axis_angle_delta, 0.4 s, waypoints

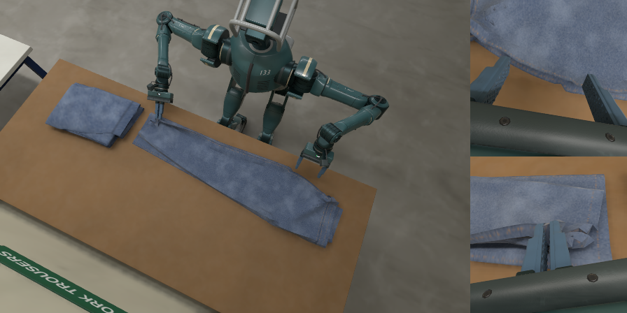R 417 -352 61, 84 21 -49, 25 -97 1, 5. L 405 388 136, 47 0 -88, 0 -100 0, 88. Base. Camera 797 221 1181, -29 -13 -95, -41 91 0

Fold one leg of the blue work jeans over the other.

right position: 0.2 0.0 0.2; rotation: -0.42 0.91 -0.01 0.3; gripper: 0.7
left position: 0.1 0.1 0.0
base: 0.0 0.0 0.0
